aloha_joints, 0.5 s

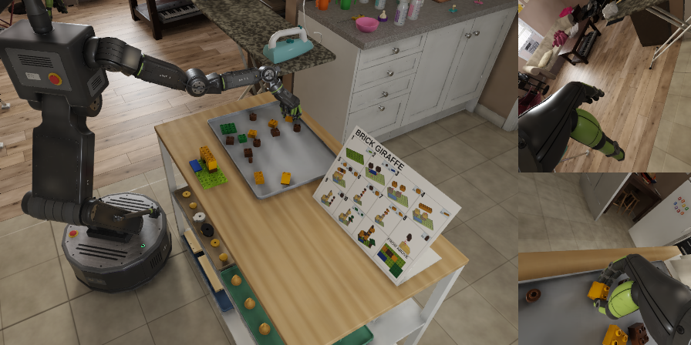R joints 35 47 40 34 -20 -62 43, 326 -818 27, -2 0 -100, -10 -100 0, 27, tips 15 25 124, 24 67 126, 6 67 126, -10 40 65, -21 40 58. L joints 74 59 -42 122 69 -102 50, 444 258 335, 0 0 -100, -100 0 0, 96, tips 15 12 123, 21 -106 124, 4 -106 125, -13 -107 122, -28 -104 102. Torso joints 442. Base. Camera -1135 -978 1070, 71 14 -69, 20 -98 0
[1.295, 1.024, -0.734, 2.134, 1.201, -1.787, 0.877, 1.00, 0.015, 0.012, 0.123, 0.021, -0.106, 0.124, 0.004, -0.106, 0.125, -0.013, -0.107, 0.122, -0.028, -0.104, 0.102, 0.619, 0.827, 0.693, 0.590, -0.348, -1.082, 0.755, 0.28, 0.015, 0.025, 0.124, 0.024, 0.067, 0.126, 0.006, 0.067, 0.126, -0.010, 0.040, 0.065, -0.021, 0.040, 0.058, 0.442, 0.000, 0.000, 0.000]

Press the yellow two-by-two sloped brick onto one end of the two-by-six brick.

[1.295, 1.026, -0.733, 2.135, 1.203, -1.788, 0.877, 1.00, 0.015, 0.012, 0.123, 0.021, -0.106, 0.124, 0.004, -0.106, 0.125, -0.013, -0.107, 0.122, -0.028, -0.104, 0.102, 0.376, 0.755, 0.868, 1.085, -0.214, -1.354, 0.548, 0.12, 0.018, 0.051, 0.116, 0.022, 0.052, 0.121, 0.006, 0.054, 0.120, -0.010, 0.040, 0.059, -0.020, 0.040, 0.055, 0.442, 0.000, 0.000, 0.000]
